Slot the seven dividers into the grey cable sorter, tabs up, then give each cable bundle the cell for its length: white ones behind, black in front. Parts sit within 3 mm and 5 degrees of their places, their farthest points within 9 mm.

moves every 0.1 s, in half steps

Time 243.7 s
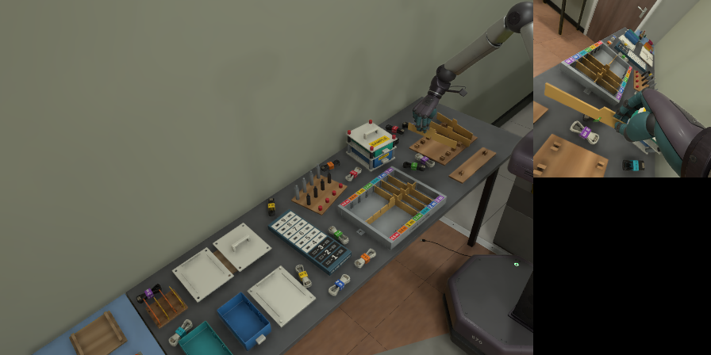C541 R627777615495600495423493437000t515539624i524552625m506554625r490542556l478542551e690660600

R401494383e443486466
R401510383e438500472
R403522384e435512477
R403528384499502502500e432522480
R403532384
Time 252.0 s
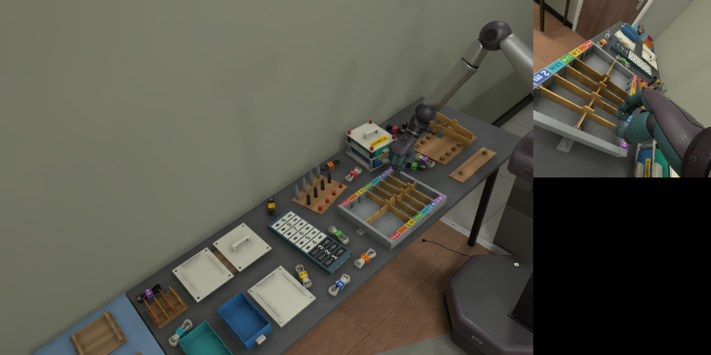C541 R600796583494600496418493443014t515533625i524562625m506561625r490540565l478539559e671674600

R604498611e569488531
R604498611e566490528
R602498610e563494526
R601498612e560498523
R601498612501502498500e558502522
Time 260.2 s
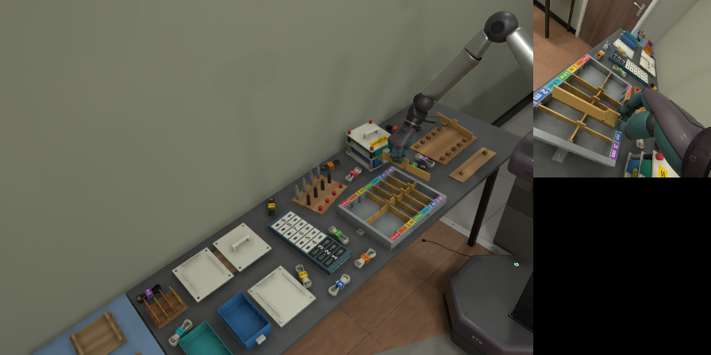C541 R593783575496600494420493441000t515541624i523554626m506555625r490542556l478542551e670662592

R405528389
R406528387499500502500e414542454
R406528387497498501500
R409532394
R417536402
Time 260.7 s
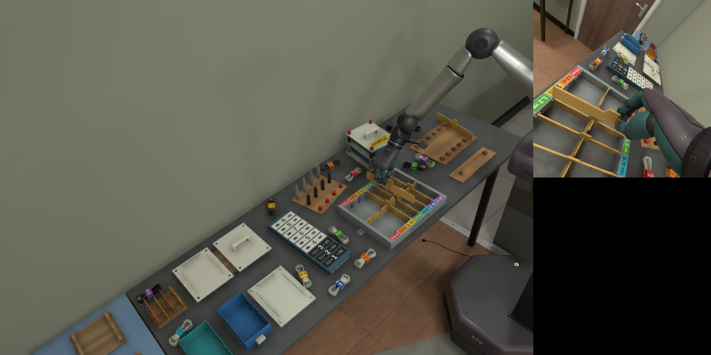C541 R574789553496600493420493440000t515541624i523554626m506555625r490542556l478542551e653670582

R434542421
R453546441t502512496i499494498m499494497r500501500
R473544465
R486534482
R497520492
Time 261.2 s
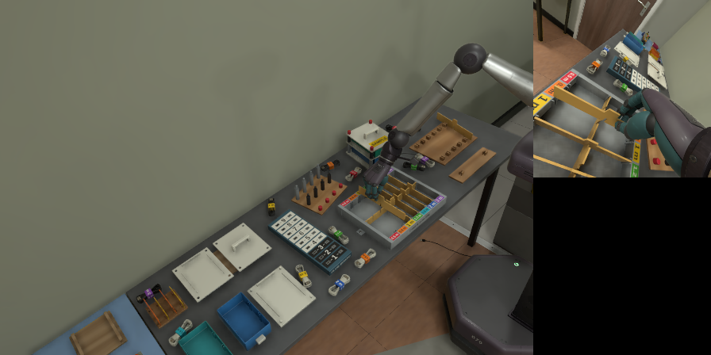C541 R566798544496600493420493440000t515541624i524554626m506555625r490543556l478542551e644680577

R501510498
hold
hold
R503498499
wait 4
R504496502
hold
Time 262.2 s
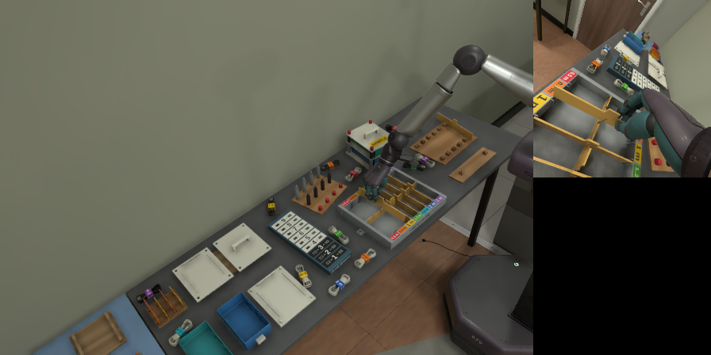C541 R566799544496600493420493440000t515541624i524554626m506555625r490543556l478542551e644681577

hold
R504498500
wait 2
R504504500
R504510500500502500500
R503512499500504500500
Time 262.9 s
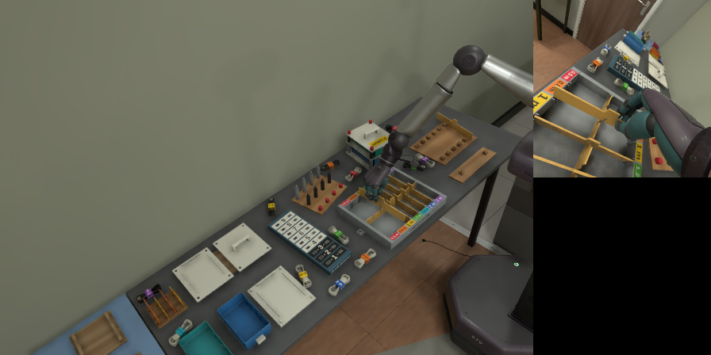C541 R567800544496600493420493441000t515541624i524554626m506555625r490543556l478542551e644681578

R503512499
R503512499
R503514499
R503514499503500504500
R503514499
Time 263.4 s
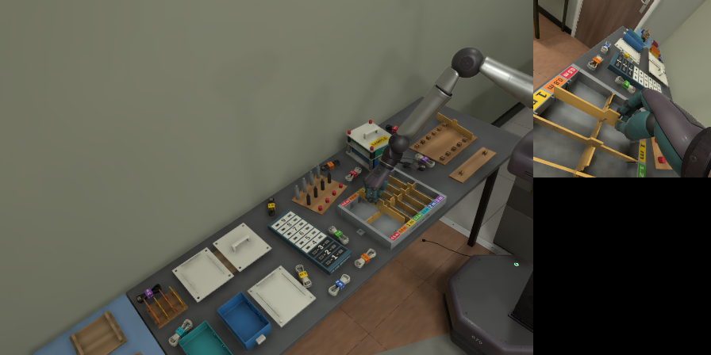C541 R566803544495600494419493441000t515541624i524554626m506555625r490543556l478542551e643684579

R505514498505500504500
R505512498506500505500
hold
R505504498
hold
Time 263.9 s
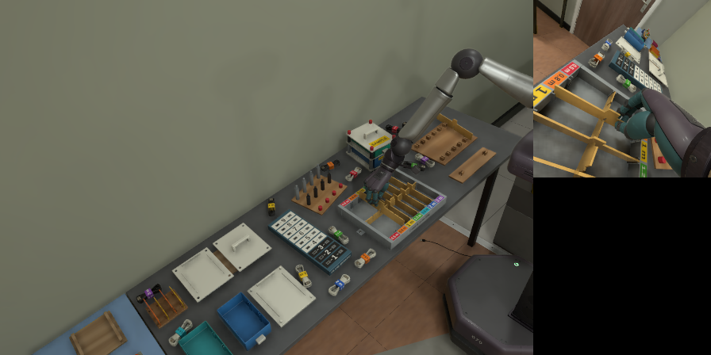C541 R567804544493600497420492441000t515541624i524554626m506555625r490543556l478542551e644687582

hold
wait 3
R503500499
hold
hold
R504500497498500499500t503521491i497488495m500490495r500500501l501499501
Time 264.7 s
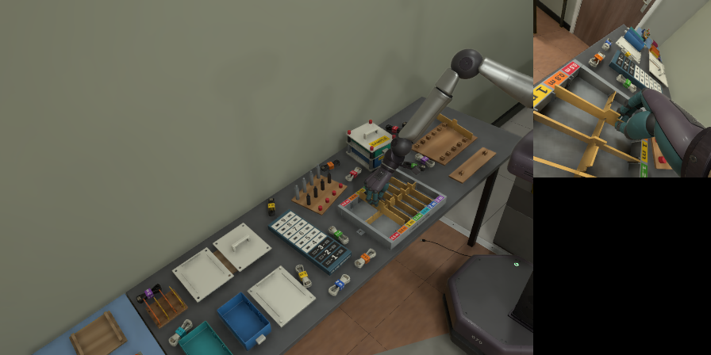C541 R567805544493600497419492441000t515541624i524554626m506555625r490543556l478542551e644687582

R507502495497500496500t505533483i496482492m499484491
R507504495495500496500t506538478i495480490m499482489
R506508496494500495500t506538479i497479490r500500499
R504510500494500495500i500478489m498483490l500501499
R503514499i497480490
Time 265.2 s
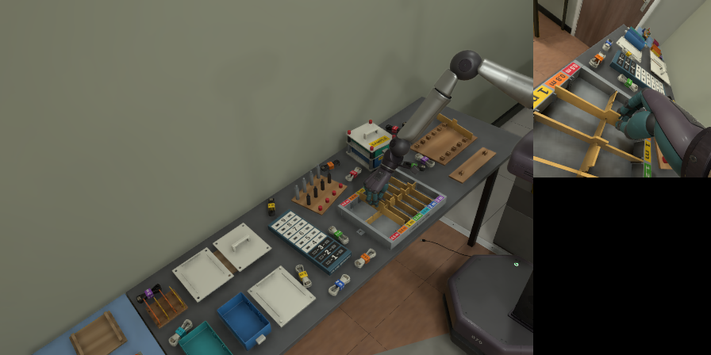C541 R567806544496600494419493442000t514542624i523553625m506554624r490542556l478542551e643687581

R503514499495500497500
R503516499
R502516501498500499500
R502516501
R503516499
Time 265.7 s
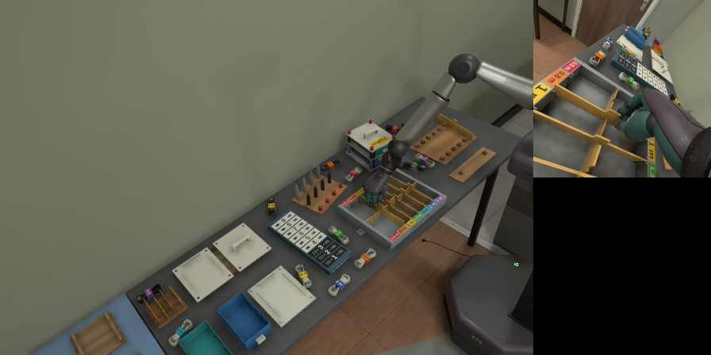C541 R567809544497600492419493442000t515542624i523553625m507554624r490542556l478542551e642690580

R504516500
R504516500
R504516500502500501500e495514497
R504516500
R504516500
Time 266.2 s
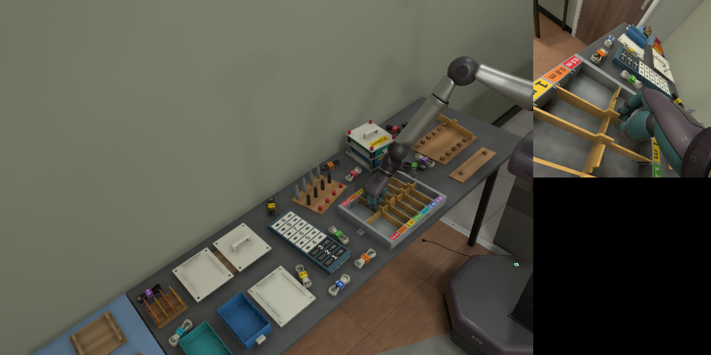C541 R567812544496600492419493442000t515542624i523553626m507554624r490542556l478542551e642693580

R504516500
R504516500502500501500
hold
hold
Rt506538477m497484491r500501500
hold
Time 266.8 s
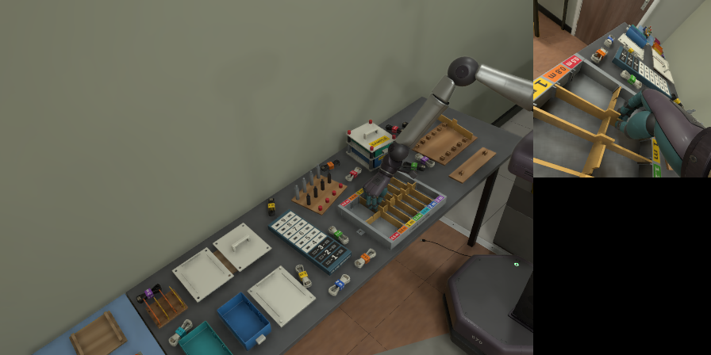C541 R567812544496600493419492442000t515542624i523553625m508554624r490543556l478542551e641693581

hold
R504512500t505535480i496482491
R504510500t502517494i498491497m498493497
R504506500t500499500i500501500m499500500
R504504500t500498500i500503500m500502500
R504500500t500496500i500504500m501504500
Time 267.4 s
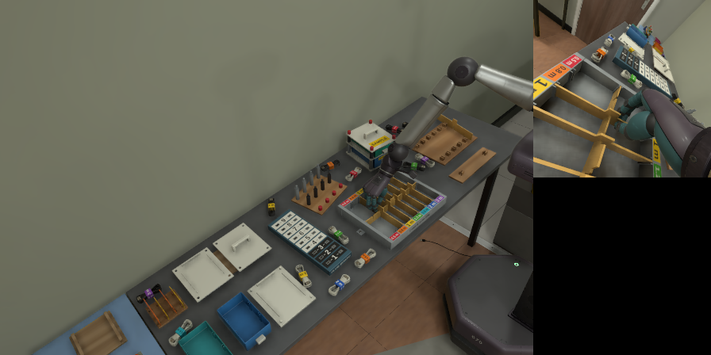C541 R567812544496600493419493442001t515539624i524555626m509556624r490543556l478542551e641693580

R504492500t500492499i500508499m500508500r500499502l500499501
R504478502t500492500i500506500m498508501r500498506l501498505
R504464502t500495500m498503501r500499504l500499503
R502442501i500501500r500497504l501498505
R506424505m499498500r500498504l500499504
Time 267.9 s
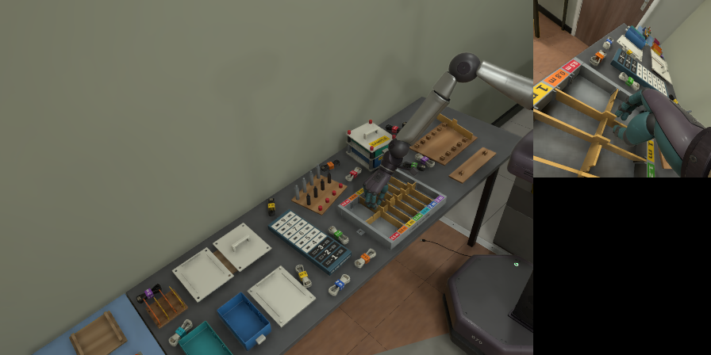C541 R567807544496600493419493442015t515532624i524562625m507562625r490540562l478539556e642689580

R528422529
R556436558500502500500e551434532
R580458588r500500502l501500501e568452557
R592478603500504500500l501500501e578466569
R600490611500504500500r500501501e584478574
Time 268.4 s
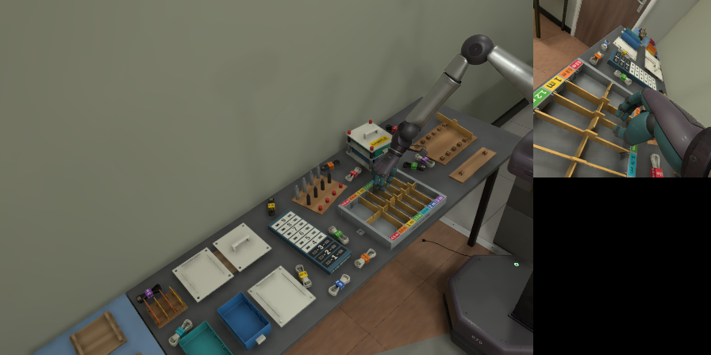C541 R578797557496600494418493443015t515532624i524562625m507562625r490539566l479539559e652678587

R603496613500504500500r500501501e586482571
R605498613500504500500e587484564
R605498613502504501500e586484555
R605498613500504500500
R604498615500504500500
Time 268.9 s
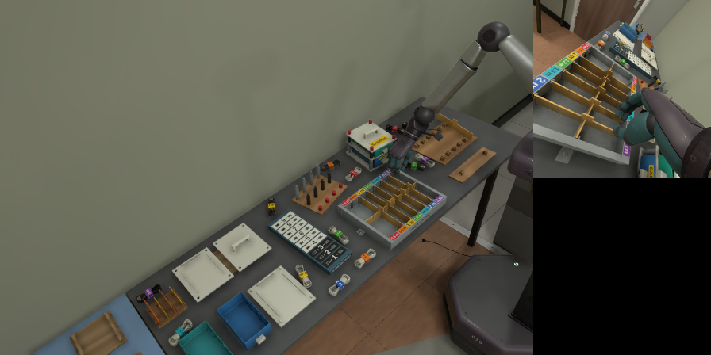C541 R598796580495600494417492445015t515532624i524562625m507562625r490540566l479539559e670674600

R604498615500504500500
R604498615502506501500
R604498615e569492527
R604500615501504498500
R604500615501504498500
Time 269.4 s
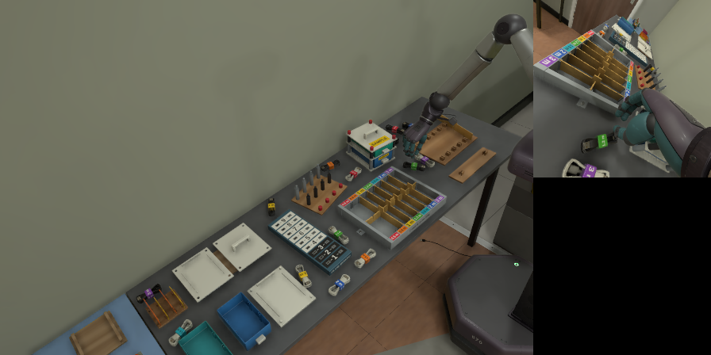C541 R618796603494600495415493448015t515532624i524562625m507562625r490540566l479539559e685672607

R604498615501504498500
R605498613500506500500
R604498615
R605500613502504501500e551514518
R603500613502504501500
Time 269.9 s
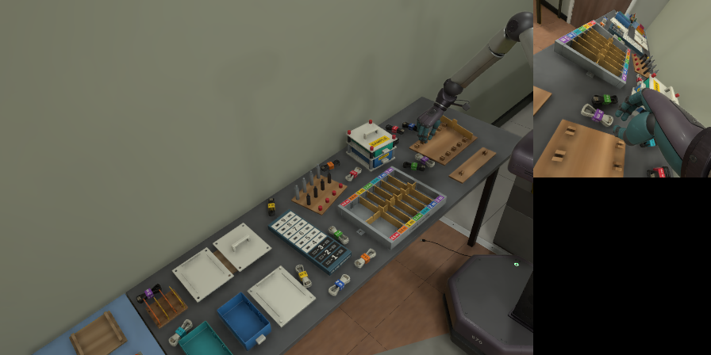C541 R638796625494600495413492451015t515532624i524562625m507562625r490540566l479539559e698674611

R602498614503506499500
R602498614
R604498615501504498500
R605498613500504500500
R603498613500504500500
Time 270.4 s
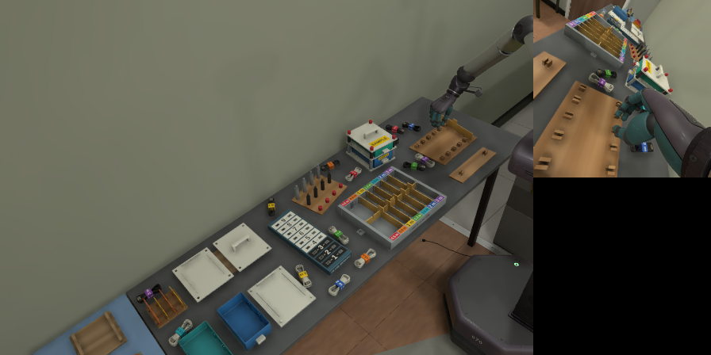C541 R658796648494600496412493453015t515532624i524562625m507562625r490540566l479539559e707679614

R601498612502506501500
R599500608e531562519
R591500600
R573504578501504498500
R552506554
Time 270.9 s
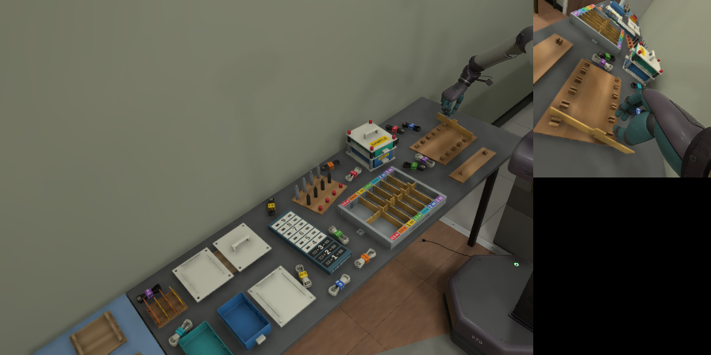C541 R675796668494600497411493456015t515532624i524562625m507562625r490540566l479539559e713691618

R530506530
hold
hold
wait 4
R497498496
hold
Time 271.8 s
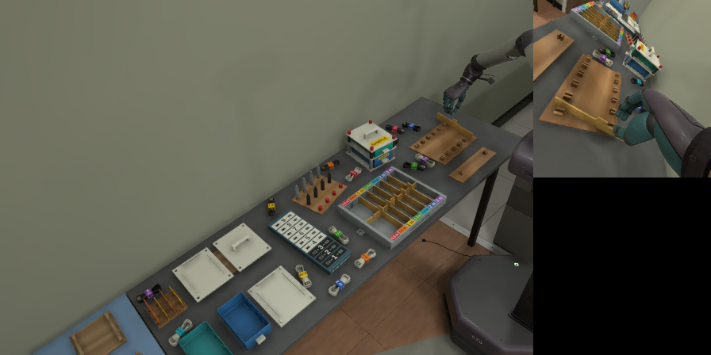C541 R678797671494600497410493457015t515532624i524562625m507562625r490540566l479539559e714694619

R497498496
hold
hold
R499510497
R498524499
R498538499
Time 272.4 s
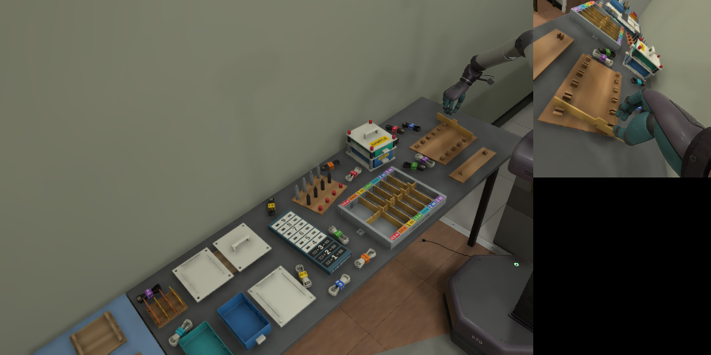C541 R677799671494600497410493457015t515532624i524562625m507562625r490540566l479539559e714696619

R498544499502502501500
R499546497
R501544498
R502540496
R501532498500500500500
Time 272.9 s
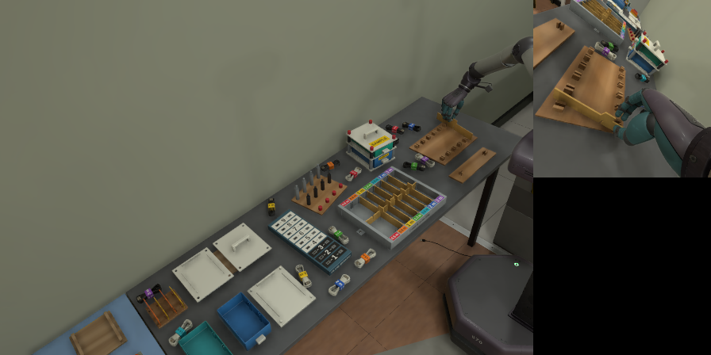C541 R677807671494600497410493457015t515532624i524562625m507562625r490540566l479539559e714703620

hold
R499510497
hold
hold
hold
